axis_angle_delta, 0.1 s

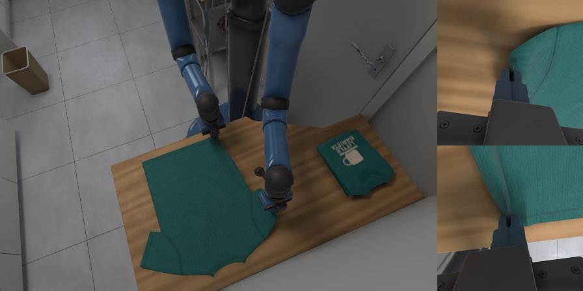R 318 85 31, 1 7 -100, 79 -61 -3, 4. L 473 417 71, 8 12 -99, 79 -61 -1, 4. Base. Camera 722 388 987, -35 -25 -90, -51 86 -4

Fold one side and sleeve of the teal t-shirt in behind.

right position: 0.5 -0.4 0.8; rotation: 0.92 0.38 0.00 2.5; gripper: 0.1
left position: 1.3 -1.1 2.4; rotation: 0.88 -0.48 0.00 3.9; gripper: 0.0
base: 0.0 0.0 0.0
